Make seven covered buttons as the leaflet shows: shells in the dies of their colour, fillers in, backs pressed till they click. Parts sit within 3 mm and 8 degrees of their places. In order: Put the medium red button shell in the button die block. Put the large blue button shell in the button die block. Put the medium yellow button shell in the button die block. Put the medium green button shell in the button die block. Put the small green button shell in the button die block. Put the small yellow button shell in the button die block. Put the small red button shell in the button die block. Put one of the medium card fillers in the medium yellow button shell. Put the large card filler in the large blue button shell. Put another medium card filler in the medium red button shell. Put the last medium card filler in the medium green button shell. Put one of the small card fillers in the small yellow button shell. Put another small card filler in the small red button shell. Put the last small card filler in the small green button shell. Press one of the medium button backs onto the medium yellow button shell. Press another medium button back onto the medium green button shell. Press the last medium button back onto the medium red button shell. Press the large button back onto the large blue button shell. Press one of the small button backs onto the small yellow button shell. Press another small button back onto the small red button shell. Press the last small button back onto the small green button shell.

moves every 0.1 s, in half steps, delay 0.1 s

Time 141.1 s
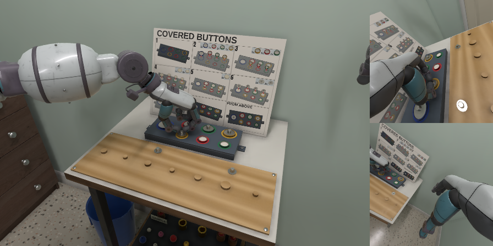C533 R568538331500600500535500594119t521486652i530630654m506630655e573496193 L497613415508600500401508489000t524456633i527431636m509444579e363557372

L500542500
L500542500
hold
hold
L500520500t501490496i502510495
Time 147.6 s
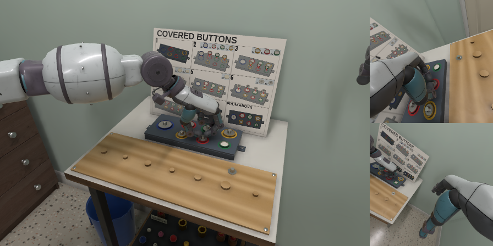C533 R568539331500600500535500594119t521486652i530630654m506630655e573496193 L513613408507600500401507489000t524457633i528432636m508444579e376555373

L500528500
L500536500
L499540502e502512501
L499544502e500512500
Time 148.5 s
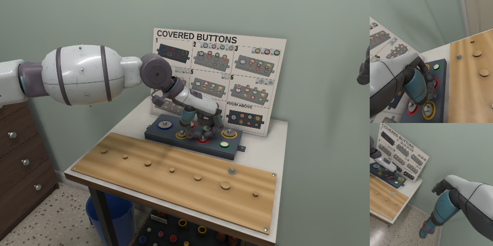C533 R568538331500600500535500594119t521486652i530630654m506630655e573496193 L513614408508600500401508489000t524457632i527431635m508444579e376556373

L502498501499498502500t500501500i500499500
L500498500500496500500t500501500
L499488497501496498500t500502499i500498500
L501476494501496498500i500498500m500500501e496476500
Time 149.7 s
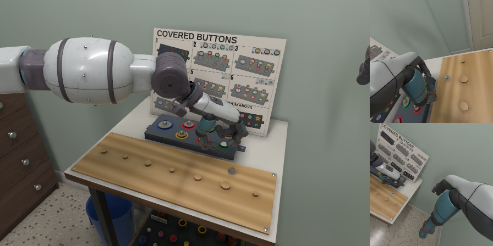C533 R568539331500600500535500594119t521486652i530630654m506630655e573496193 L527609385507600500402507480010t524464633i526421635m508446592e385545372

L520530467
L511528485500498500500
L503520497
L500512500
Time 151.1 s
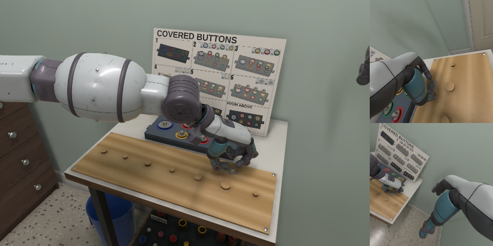C533 R568539331500600500535500594119t521486652i530630654m506630655e573496193 L530618379507600501403507478003t524459633i527425635m508446593e388548371

L500504500t500497500i501505500
Lt500496500i500505500
Lt500496500i500505500
Lt500500499i500501500
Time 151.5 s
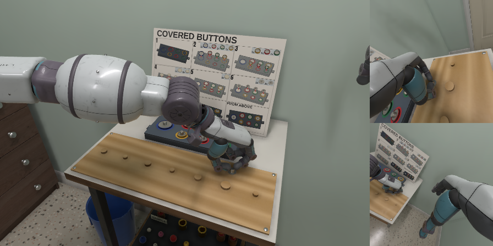C533 R568539331500600500535500594119t521486652i530630654m506630655e573496193 L530619379507600501403507478000t524456634i527431636m508446593e388548371

Lt501497497i501503497m500500499
L500500500t501493496i501507495m500501496
L498488499t502490496i502509495
L497472501500504500500t501490496m500500496
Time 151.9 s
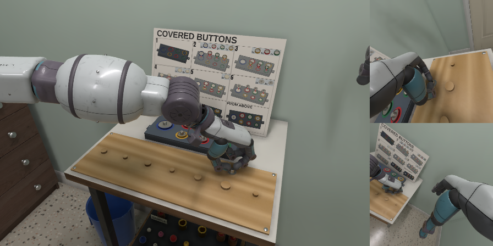C533 R568539331500600500535500594119t521486652i530630654m506630655e573496193 L530619379507600501403507478000t524457633i527431635m509446590e388548371

L497450512500506500500i502510495m500500496
L495438528500508500500t501490495m500500496
L492450560500508500500m500500496e496494500
L494472586500508500500e506510501
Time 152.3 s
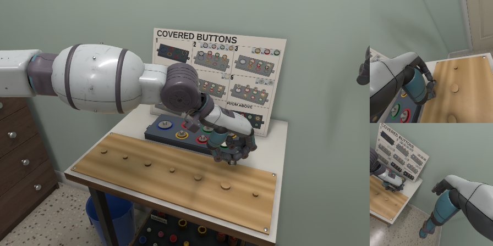C533 R568539331500600500535500594119t521486652i530630654m506630655e573496193 L530608382507600501402507482000t524456634i527431636m509446585e387545371

L495496593497508501500m500500496e509526499
L497510579498508499500e517530501
L497520553500506500500m500499497e511530500
L501520529503504499500e511522500
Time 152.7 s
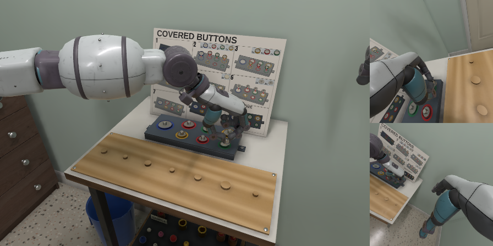C533 R568539331500600500535500594119t521486652i530630654m506630655e573496193 L528608399507600499401507488000t524456633i527431636m509446581e389551372

L502516512
L500508504m500499498
L500506500500500500500
hold
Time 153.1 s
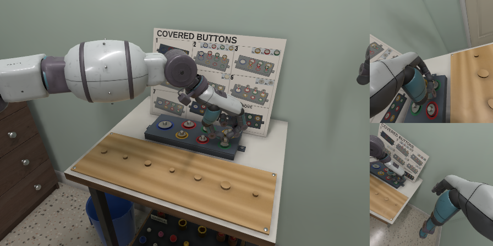C533 R568539331500600500535500594119t521486652i530630654m506630655e573496193 L529611402507600500401507489000t524456633i527431636m509445579e390553371

hold
hold
hold
L499504502
L498508504
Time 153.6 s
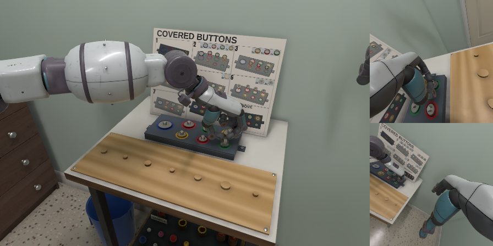C533 R568539331500600500535500594119t521486652i530630654m506630655e573496193 L529611402507600500401507489000t524456633i527431636m509444578e390553371

L498510504
L499508502
L500506500
L501504498
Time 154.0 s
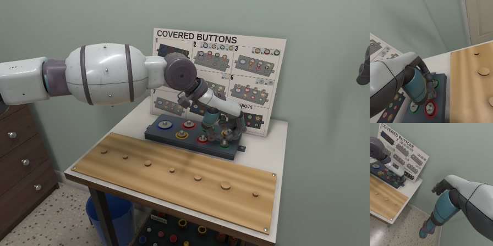C533 R568539331500600500535500594119t521486652i530630654m506630655e573496193 L528613402507600500401507489000t524456633i527431636m509444578e390554371

hold
hold
hold
L499510502t502485492i503514491m500500501
L499520502t503482490i504517489
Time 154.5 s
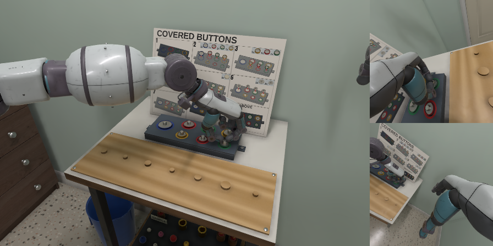C533 R568539331500600500535500594119t521486652i530630654m506630655e573496193 L529613402507600500401507489000t524456633i527431636m509444578e390555371

L499528502t503481490i504518489
L499536502
L499540502
L499542502
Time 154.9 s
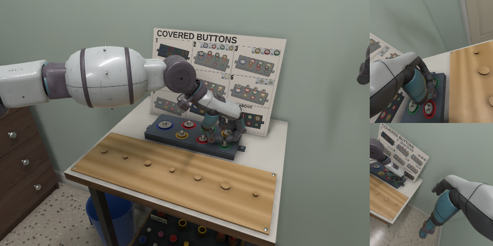C533 R568538331500600500535500594119t521486652i530630654m506630655e573496193 L529614402508600500401508489000t524456633i527431635m509444579e390556371

L499542502
hold
hold
L500520500t501490496i502510495e502498501
L500502500t500500501i500501500e502488501
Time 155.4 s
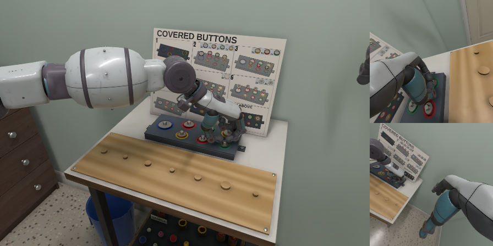C533 R568538331500600500535500594119t521486652i530630654m506630655e573496193 L528614402508600500401508489000t524456633i527431635m509444579e390556371

L502500501501498503500t500501500i500499500
L500498500502496501500
L498490499500496500500t500502499i500498500
L498476499t500503500i499496500m500501502
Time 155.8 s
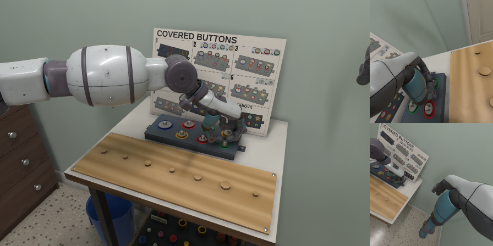C533 R568539331500600500535500594119t521486652i530630654m506630655e573496193 L528613402507600500401507487000t524457633i527430635m509444579e390554372

L495456496t500506500i499492500m500501507
L491440490t500509502i499489500m500500507e485464500
L476424475t500511502i498488500m500500508e467452501
L463418460t500512502i498489500m500500507e456446501
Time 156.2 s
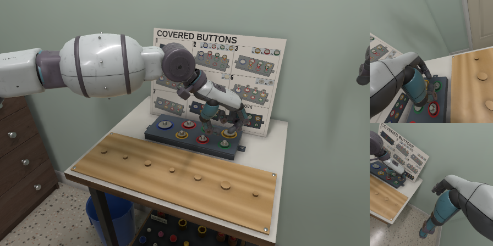C533 R568539331499600500535500594119t521486652i530630654m506630655e573496193 L526602400507600500401507487014t524467634i526419635m509445587e386547372

L450420450t500510501i499490500e437446499
L446428442t500506499m500500503
L442436438t500502499
L443438439t500499499m500500501e433458493
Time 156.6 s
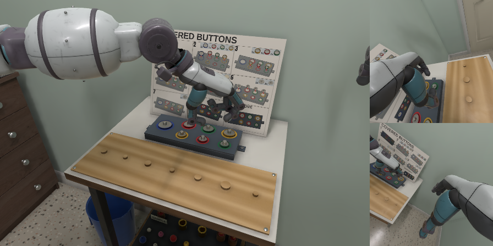C533 R568539331499600500535500594119t521486652i530630654m506630655e573496193 L516587389507600500401507487028t524476634i525409635m509445592e373537371

L446448444e441462495
L454456450e449468491
L466472464
L478482475
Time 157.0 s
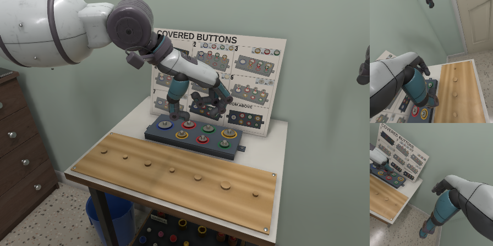C533 R568539331500600500535500594119t521486652i530630654m506630655e573495193 L506577378507600500401507487027t524474634i525409635m509445593e363530370

L489494489
hold
L500500500
hold
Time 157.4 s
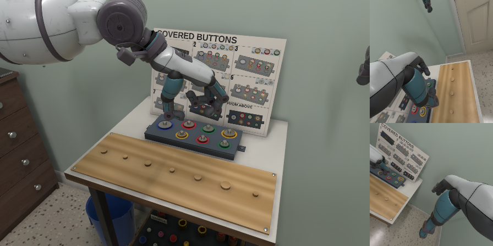C533 R568539331499600500535500594119t521486652i530630654m506630655e573495193 L505577377507600500401507487027t524474634i525409635m509445593e361530369

hold
hold
hold
hold
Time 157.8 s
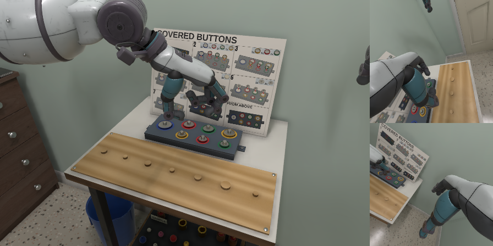C533 R568539331500600500535500594119t521486652i530630654m506630655e573495193 L505577377507600500401507487027t524474634i525409635m509445593e361530369

hold
hold
hold
hold
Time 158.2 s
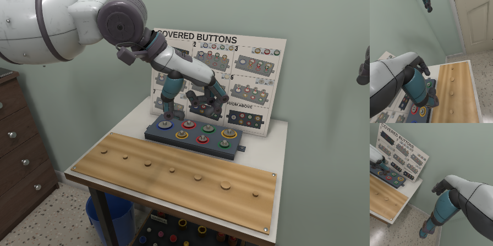C533 R568539331500600500535500594119t521486652i530630654m506630655e573495193 L505577377507600500401507487027t524474634i525409635m509445593e361530369

done
